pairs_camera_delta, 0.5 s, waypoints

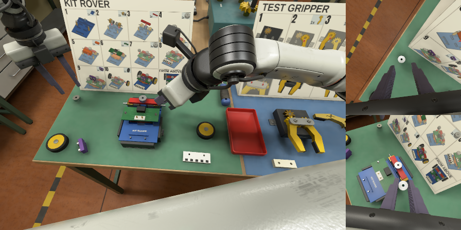R -28 -51 461, -44 14 89, 65 -63 42, 24. L -351 -98 537, 0 55 83, 77 -53 35, 43. Base. Head -11 56. Camera 470, 0 -56 -83

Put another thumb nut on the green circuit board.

R: position x=-26 y=+27 z=-4 rotation rx=-0.1 ry=-3.9 rz=-5.2 grip=-24 | L: position x=-9 y=-4 z=+4 rotation rx=-0.4 ry=-0.6 rz=-1.4 | base forward=+0 left=+0 turn_left=+0.0
